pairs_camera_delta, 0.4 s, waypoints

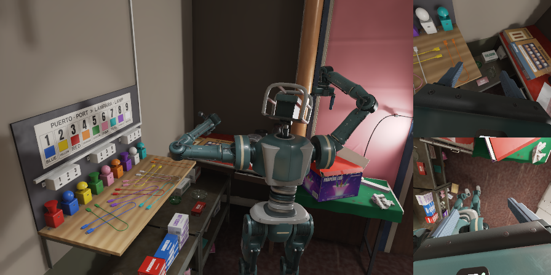R 669 -175 1645, 0 94 35, 100 0 2, 110. L -55 -22 1778, -48 38 79, 79 -21 57, 83. Base. Camera 827, 0 -94 -35

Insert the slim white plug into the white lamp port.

L: position x=-108 y=+57 z=-11 rotation rx=-3.5 ry=-10.3 rz=-7.4 grip=-15
